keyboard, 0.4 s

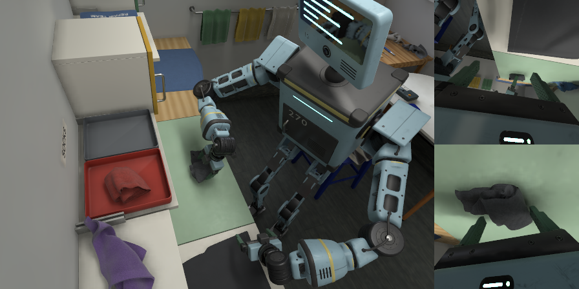R 36 966 703, -34 93 13, 40 27 -87, 95. L 227 934 381, -17 67 73, -98 0 -22, 110. Base. Camera 1012, 7 75 66, 100 -10 0

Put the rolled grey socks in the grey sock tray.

R> a1 f14 w1 x38
